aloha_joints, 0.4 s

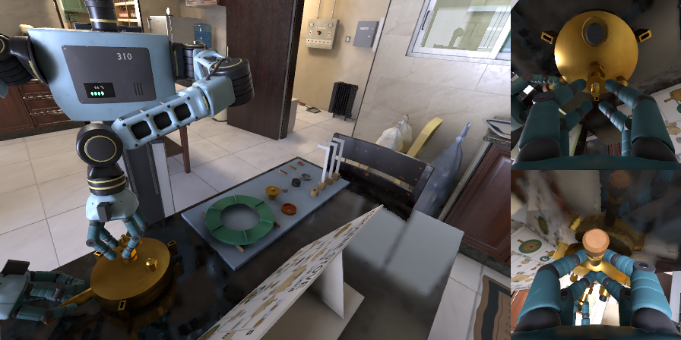R joints 45 42 -66 70 -63 62 -28, 495 -131 818, -5 78 -63, -88 -33 -34, 14, tips 19 -16 130, 19 15 130, -19 5 131, -19 -5 131. L joints 89 11 -105 88 -99 70 157, 480 -25 902, 16 -4 -99, 20 98 -1, 24, tips 18 20 131, 19 -20 131, -19 -13 131, -19 12 131. Torso joints 723. Base. Camera 892 78 1302, -78 37 -51, 40 92 5
[1.558, 0.200, -1.834, 1.528, -1.732, 1.226, 2.745, 0.21, 0.018, 0.020, 0.131, 0.019, -0.020, 0.131, -0.019, -0.013, 0.131, -0.019, 0.012, 0.131, 0.792, 0.734, -1.149, 1.219, -1.096, 1.087, -0.481, 0.13, 0.019, -0.016, 0.130, 0.019, 0.015, 0.130, -0.019, 0.005, 0.131, -0.019, -0.005, 0.131, 0.723, 0.000, 0.000, 0.000]

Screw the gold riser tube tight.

[1.557, 0.204, -1.832, 1.529, -1.725, 1.215, 2.649, 0.20, 0.018, 0.019, 0.132, 0.019, -0.019, 0.131, -0.019, -0.005, 0.131, -0.019, 0.005, 0.131, 0.792, 0.734, -1.150, 1.219, -1.096, 1.087, -0.480, 0.00, 0.019, -0.002, 0.124, 0.021, -0.006, 0.120, -0.019, -0.017, 0.119, -0.019, 0.017, 0.119, 0.723, 0.000, 0.000, 0.000]
